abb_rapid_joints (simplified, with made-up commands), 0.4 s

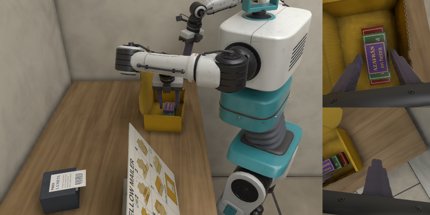R joints 110 56 -115 111 -88 67 -120, 477 -244 187, 18 10 -98, -12 -99 -12, 0. L joints 89 13 -113 96 80 -54 24, 433 -35 59, 11 -22 -97, -89 -45 0, 62. Torso joints 399. Base. Camera -228 943 804, 49 -68 -54, -82 -57 -3
T_ROB_R: MoveAbsJ [109.8,55.8,-115.2,110.7,-87.8,67.2,-119.5], v10, fine, tool0;
T_ROB_R: g_MoveTo 0.0;
T_ROB_L: MoveAbsJ [88.8,13.1,-113.0,95.9,80.1,-53.8,23.7], v10, fine, tool0;
T_ROB_L: g_MoveTo 62.3;
Set_torso [398.6];
Set_base [0.0,0.0,0.0];

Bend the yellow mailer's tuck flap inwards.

T_ROB_R: MoveAbsJ [110.8,48.8,-111.7,108.2,-84.5,69.6,-122.8], v150, fine, tool0;
T_ROB_L: MoveAbsJ [92.4,14.1,-110.9,98.3,83.6,-56.4,23.4], v80, fine, tool0;
Set_torso [396.8];
